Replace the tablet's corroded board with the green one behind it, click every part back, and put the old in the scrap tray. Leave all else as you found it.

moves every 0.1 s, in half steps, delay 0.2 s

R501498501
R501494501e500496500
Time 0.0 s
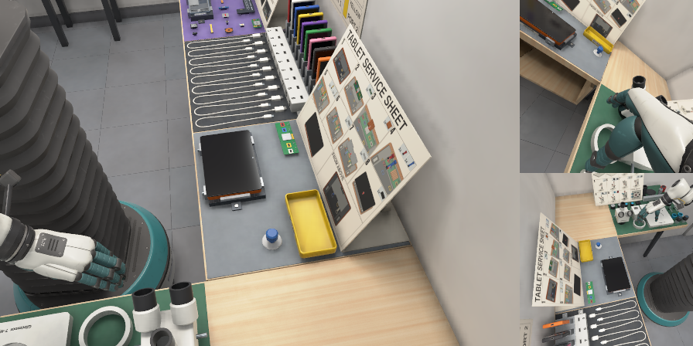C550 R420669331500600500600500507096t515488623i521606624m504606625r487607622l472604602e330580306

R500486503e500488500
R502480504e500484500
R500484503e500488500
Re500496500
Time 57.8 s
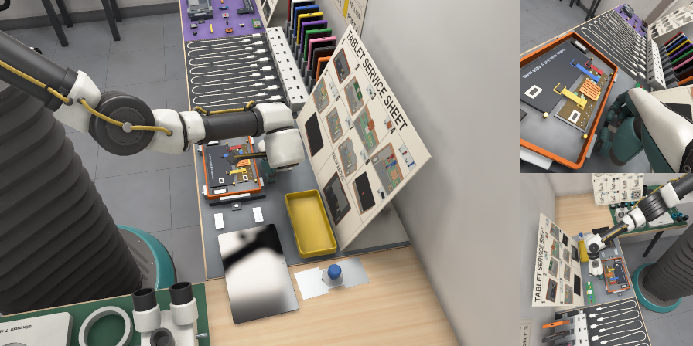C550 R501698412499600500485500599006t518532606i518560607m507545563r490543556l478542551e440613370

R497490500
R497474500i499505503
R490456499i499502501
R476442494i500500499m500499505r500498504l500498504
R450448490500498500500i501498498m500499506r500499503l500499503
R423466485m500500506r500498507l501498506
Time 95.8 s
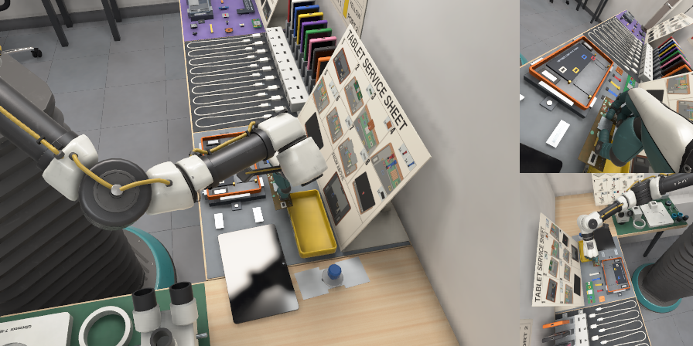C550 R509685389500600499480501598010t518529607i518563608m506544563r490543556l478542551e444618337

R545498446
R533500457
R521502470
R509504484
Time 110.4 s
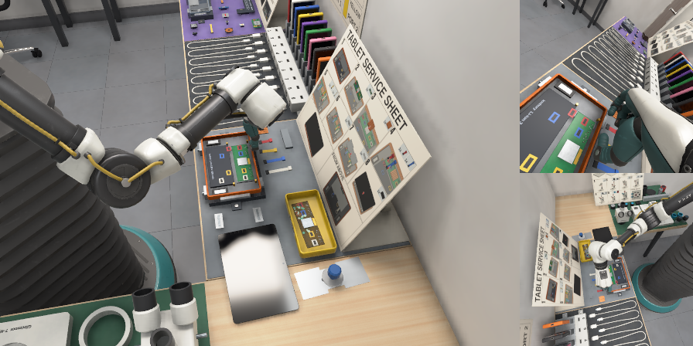C550 R492686434500600501480499598020t516523606i517572608m506544571r490540562l479539557e434637365

R516516549m500500501
R507522525r500500501
R502518510501502499500
R497508500
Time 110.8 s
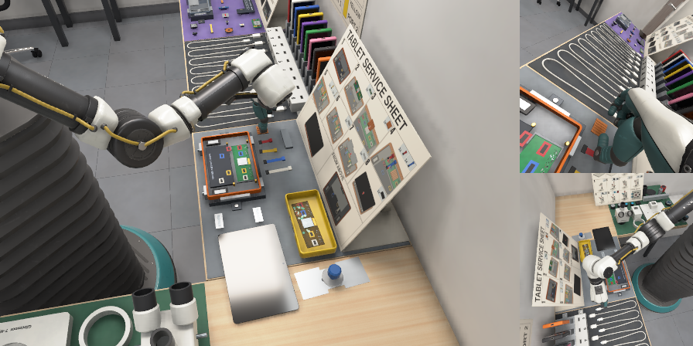C550 R496688448500600500481500598020t517522606i517572608m506544574r490540565l479539559e437635385

hold
hold
R497496500
hold
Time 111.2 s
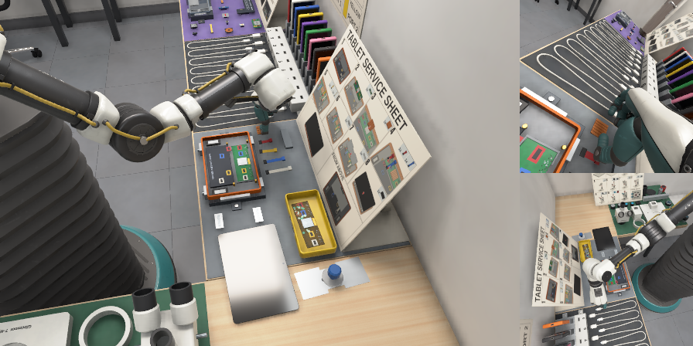C550 R497691450500600500482500598020t517522606i517572608m506544574r490540566l479539559e437634387

hold
hold
R496496499
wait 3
R500508500
R503522500499502501500
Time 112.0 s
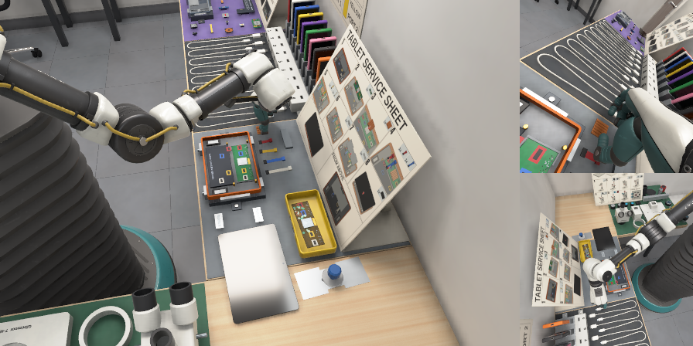C550 R497691450500600500482500598020t517522606i517572608m506544574r490540566l479539559e436635386

R503526500
R501520501500502500500
R499510501
hold
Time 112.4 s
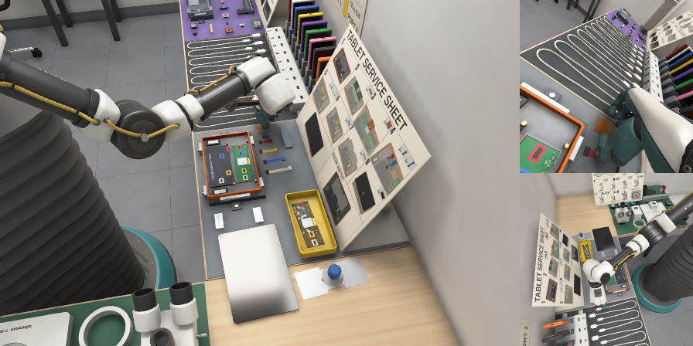C550 R498695450499600500483500598020t517522606i517572608m506544574r490540566l479539559e437634389

hold
Rt501505500i501495500
hold
Ri501495500
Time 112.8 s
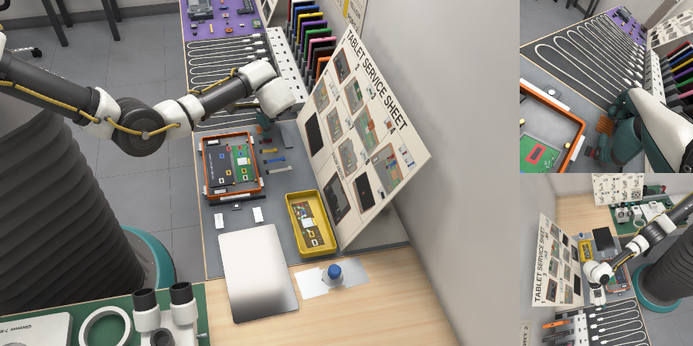C550 R498697450500600500483500599020t517523606i517572608m506544574r490540566l479539559e437633389

Ri500495500
Rt500497500i500499500
Rt499500499i500497499m500500498r500500498l500500499
Rt500502499i501497498m500500497r500500497l500500497
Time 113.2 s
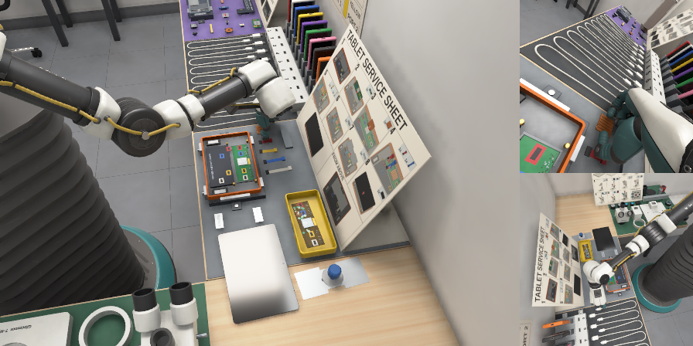C550 R498697450500600500483500599014t517526607i517567608m506544574r490540566l479539559e437633389

R499492499t500504499i501496498m500500497l501500497
R499486499m500500497r500500497
R499474499i500495498m500500497r500500497l501501498
R496462496m500500497l500500498
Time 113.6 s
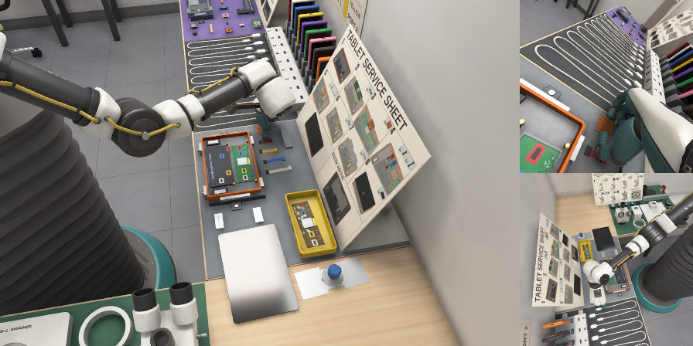C550 R498696450500600500483500599014t517526607i518566608m506544571r490540563l479540557e437633389

R490450481m500500497r500500497l500500498
R482448460t500504498m500500497l500500498
R470464431
R462482410i501495499m500501497r500501498
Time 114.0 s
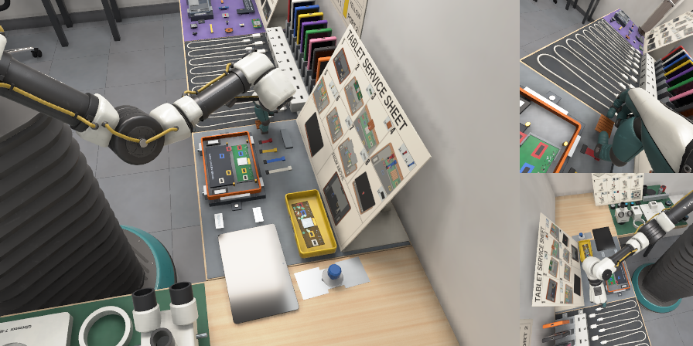C550 R497689448500600500483500599014t517526607i517566608m506544568r490540560l479540554e437635385

R457494401500498500500l500501499
R458496406
R464498420i501495498r499501499
R472500435
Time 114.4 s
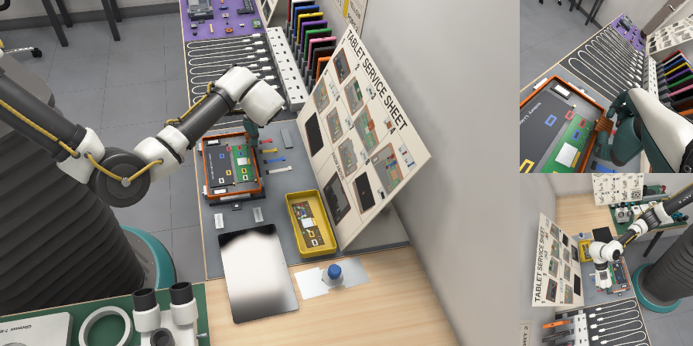C550 R490686430501600500483500598014t518526607i517566609m506545564r491541558l479541553e434638362

R482508454
R488512471
R495508488
R497502497500498500500
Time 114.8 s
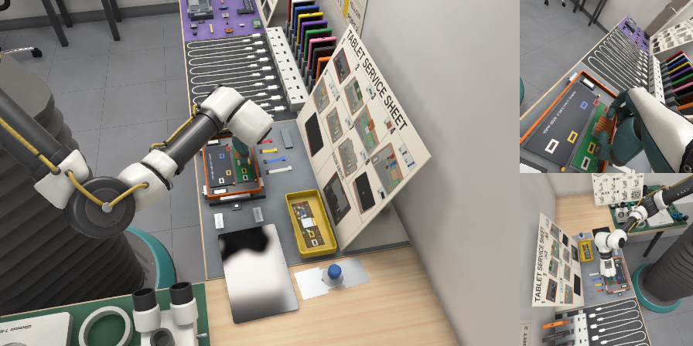C550 R485687418500600500482500598014t518526607i518566609m506545564r490541557l478541552e432633343

R499498501
hold
hold
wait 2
R499498501
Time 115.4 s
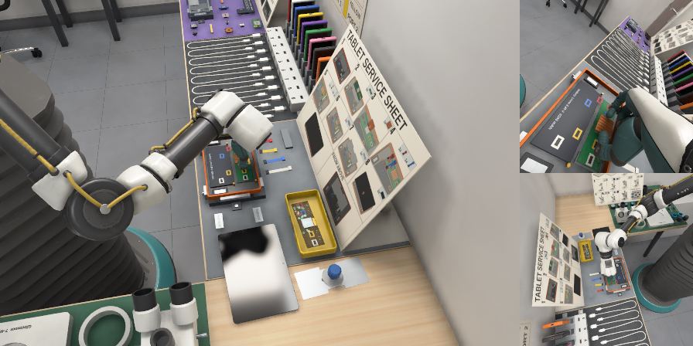C550 R485688417500600500482500598014t518526607i518566609m506545564r490541557l478541552e432632341

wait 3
R500504500
R501510499
R501512499500498500500
R501510499
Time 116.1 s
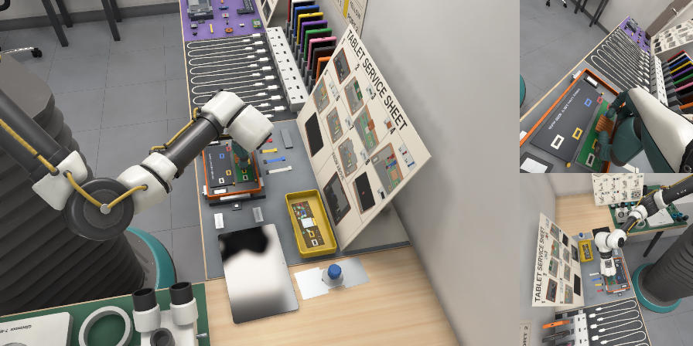C550 R485689417500600500482500598014t518526607i518566609m506545564r490541557l478541552e432633342

R500508500
R499504501
R498502506
R496502510
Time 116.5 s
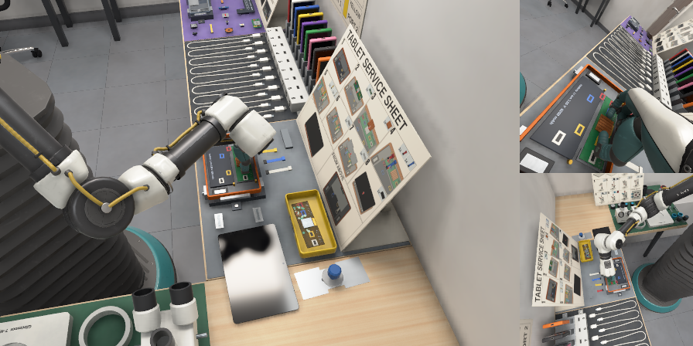C550 R486691416500600500481500598014t518526607i518566608m506545564r490541557l478541552e432633343

R498500509
R500498506
R506500505
R509500505
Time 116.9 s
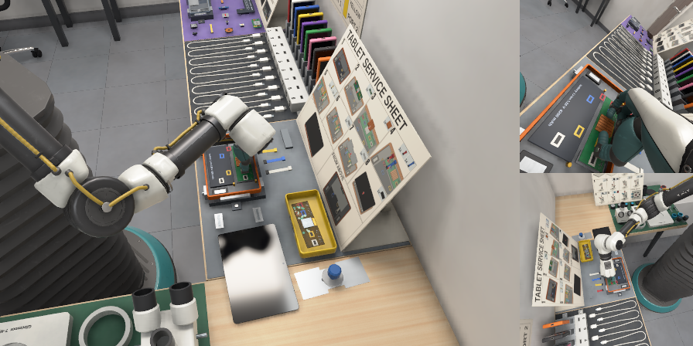C550 R485692417500600500481500598014t518526607i518566608m506545564r490541557l478541552e431634345

R507500504
R504498501
R501500501
R500500500t498503499i500496498r500501500
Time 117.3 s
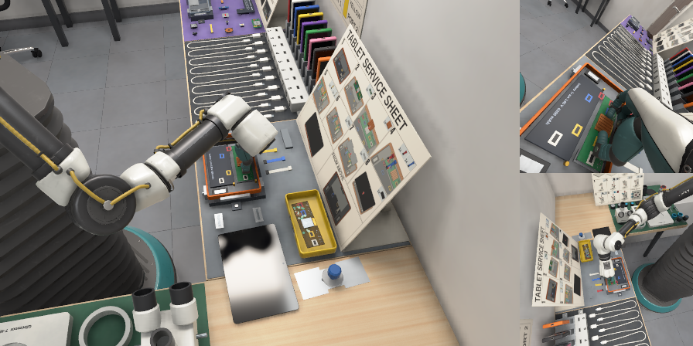C550 R486692417500600500481500598015t519526607i518566608m506545564r490541557l478541552e432634346

Rt499501500i500499500
R499498501t500499500i500501500r500499500
Rt500496500i500503500r500499500
Rt500494502i500505500
R499498501t499497500i499505500m500499503r500500502l500500502
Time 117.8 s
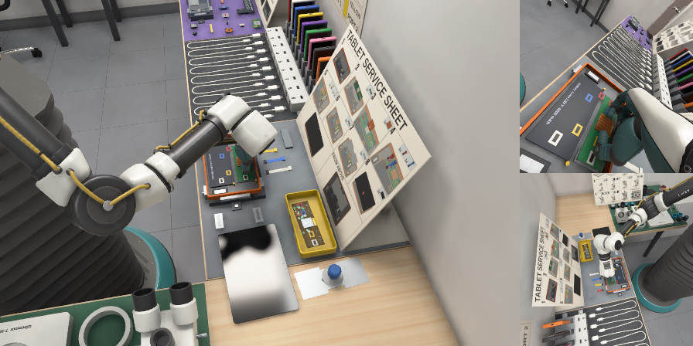C550 R486692417500600500481500598015t519526607i518567609m506545564r490542558l478541552e432634345

Rm500499506r500498503l501498503
Rt498501499i499501499m500500506r500499506l501497503
Rm500500506l501498503
Rm500500504l500499503
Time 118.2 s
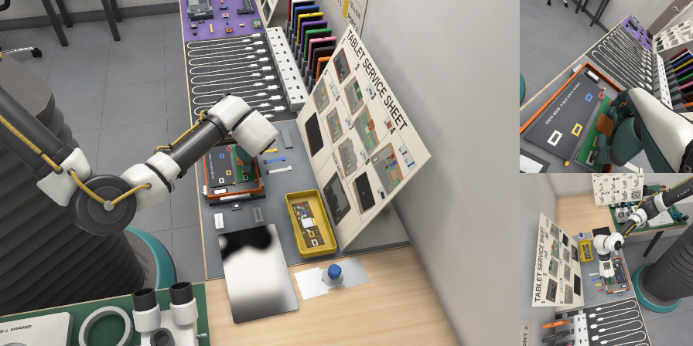C550 R487692417500600500481500598021t518521607i517572608m506544567r490541559l478541554e432634345

Rm500499503r500501503
Rm500500502r500500502
Rr500500502l500500501
Rr500500501l500501501
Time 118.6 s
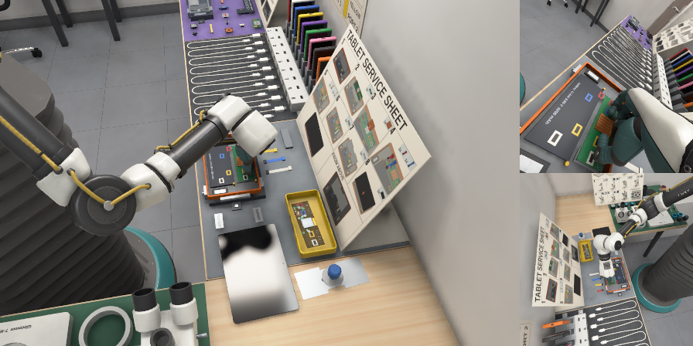C550 R487692417500600500481500598020t517522607i517572608m506543573r490540565l479538558e432634345

R499488501
R502474504
R512466519t501505500i501495500l501500501
R529470542
R544480565500502500500
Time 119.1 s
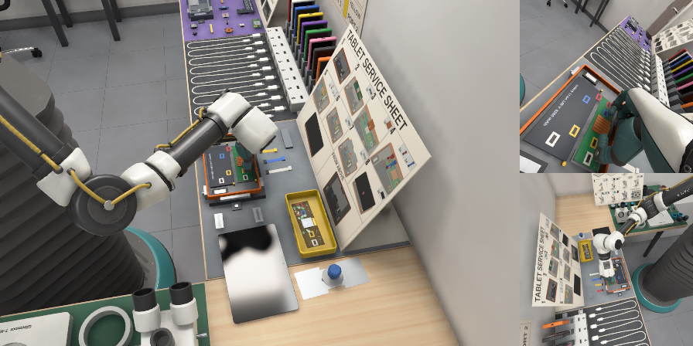C550 R487689418500600500481500598020t517522607i517572608m506544574r490540566l478539559e432634345

R552488580t500502500i500495500
R550496579t500501500i500495500
R544506565t499497500i500499500
R531516546t500501499i501498499m500500499r500500499l500500499
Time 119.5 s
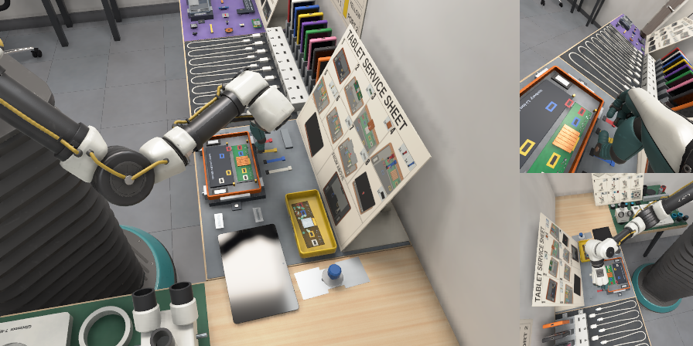C550 R496686431500600501482499598012t518527607i517565608m506544574r490540566l479539560e437635362

R516524525t500504500i500499500m500499500r500501500l500501500
R503520508m500499500r500501500l500501500
R497508500t500501500m500500501r500500501l500500501
Rt500502499i500497499m500500499r500500499l500500499
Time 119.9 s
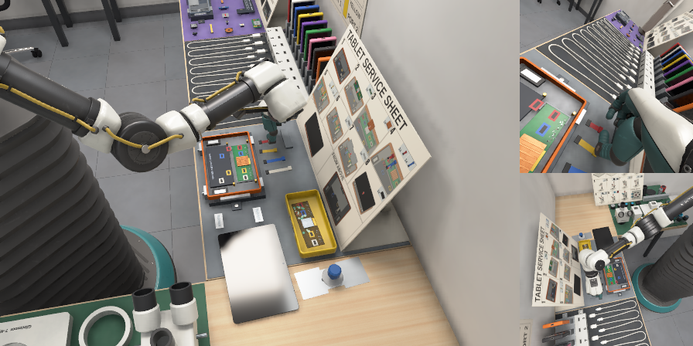C550 R502691439499600500481500598009t517529606i518563607m506543574r490540566l479539559e440633379

Rt500501500i500499500m500501500r500499500l500499500
Rt500501499i500498499r500500499l500500499
R497500500t500501500i500501500r500500501l500500501
R501510501
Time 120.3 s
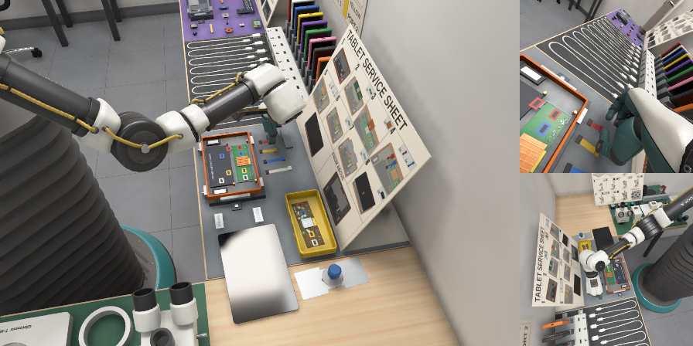C550 R502691439500600500482500598006t517531606i518562607m506543574r490540566l479539559e440633379

R504522501i500501501
R504526501
R501522501499500499500
hold
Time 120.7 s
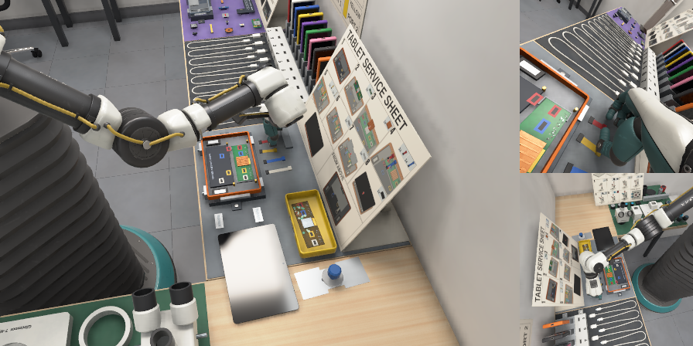C550 R503695439500600500482500598006t517532606i518562608m506544574r490540567l478539560e440632381

R497500500
hold
Rt500505500i500495500
hold
hold
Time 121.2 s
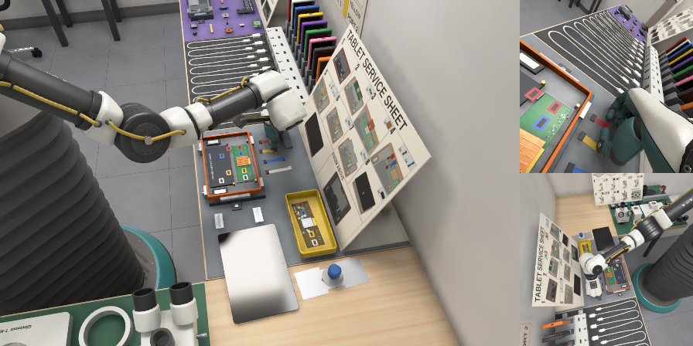C550 R504698440500600500482500598006t517532606i518562608m506544574r490540567l478539560e441631384

Rt500500501
Rt500499499i500498499r500500499l500500499
Rt501501498i501496498m500500497r500500497l501500497
hold
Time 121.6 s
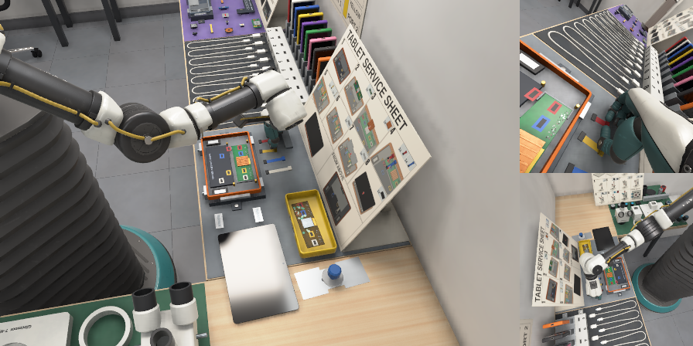C550 R504697440500600500482500598001t517536607i518559608m506544574r490540567l478539560e441631384

R496494499t501503499m500500497r500500497
R496488499t500503499m500500497r500500497l500500498
R497474500t500504499i501496499m500500497r500500497l500500498
R496462499m500500497r500500497l500500498
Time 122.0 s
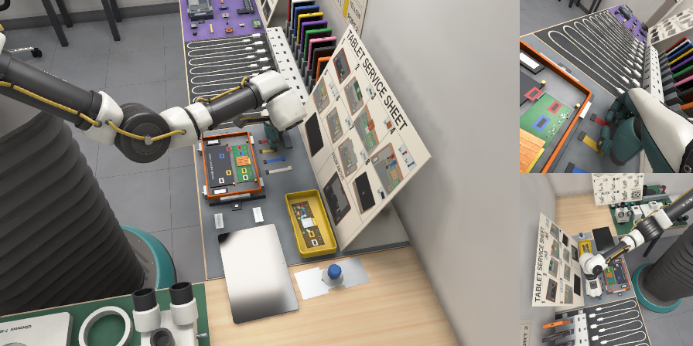C550 R503698440500600500482500598001t518535606i519558607m507544571r490540564l479539557e441632383

R484450491i500495498m500500497r500500497l501501498
R465446482t500505498m500500497l501501498
R440460471m500500497r500501497l500501498
R423480464
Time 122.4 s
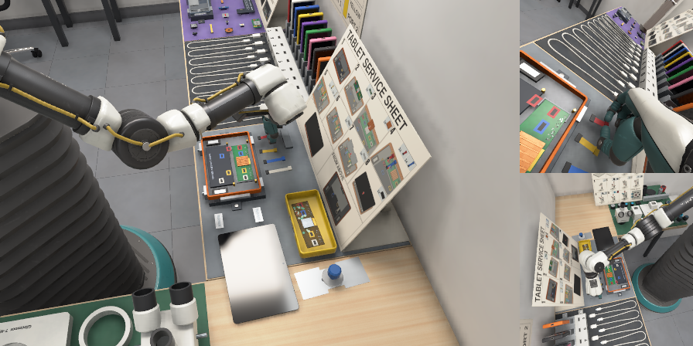C550 R502691439501600500482501598001t518535606i519557608m507544568r490540560l479540555e440633379

R420492464m500501497l500501498
R432496469501500501500r499501498l500501498
R452506479
R471512488
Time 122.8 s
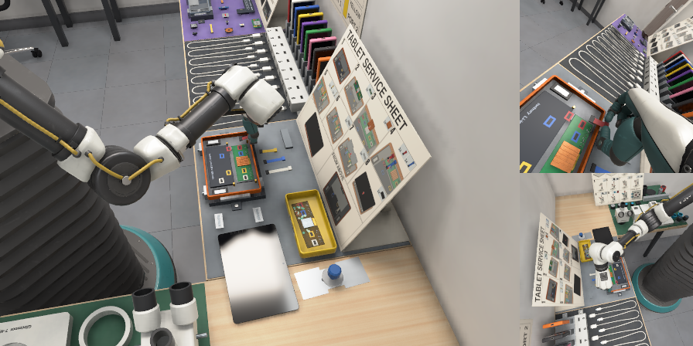C550 R489686432501600500482501598001t517535606i518557608m507544564r490541558l479541552e432638362

R486510495r500502499
hold
hold
hold
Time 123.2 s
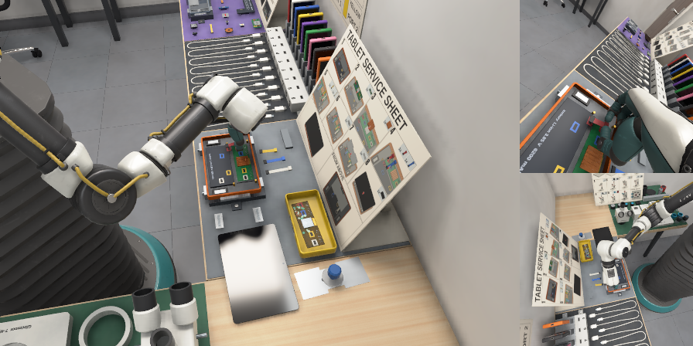C550 R482688429501600500482500598001t517535606i518557608m507545563r490542556l478542551e429640355

R501506501500506500500
R503514503500512500500
R501518501500512500500
R503512500500510500500t501504498i501496498
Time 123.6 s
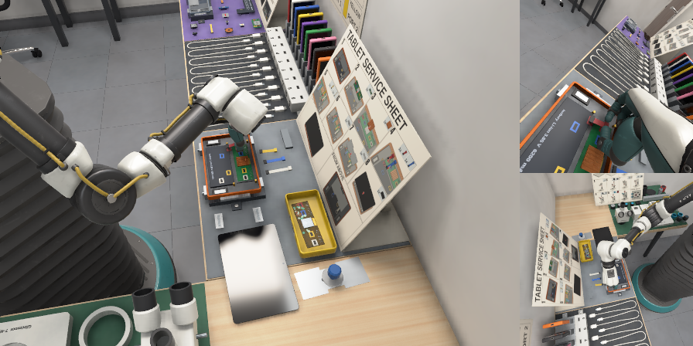C550 R483689429500600500484500599001t517535606i518557608m507545563r490543556l478542551e428640355

R501506499t500501499i500499499
R499500501t500499500i500501500
Rt500497501i500503500
hold
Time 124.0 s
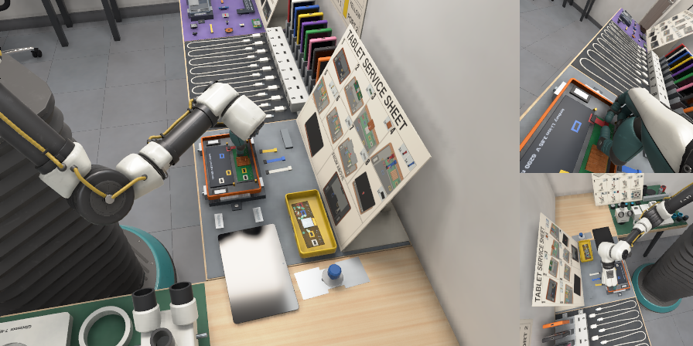C550 R483692429500600500490500599001t518535606i518557608m507545563r490543556l478542551e427641355

Rt500499500i500503500m500499503r500498502l500499502
Rm500499506r500499504l500499503
Rm500500507r500498507l501497504
Rm500500506l501499505
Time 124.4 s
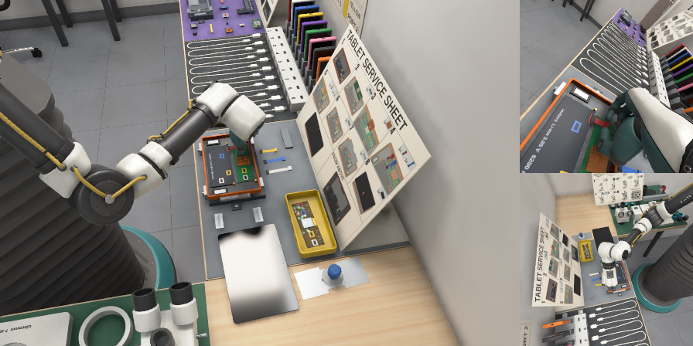C550 R483692429500600500490500599005t518532607i518561608m507544564r490542557l478541552e427641355

Rm500500505r500500504
Rm500499504r500500502l500500503
Rr500500502
R500490500l500500502
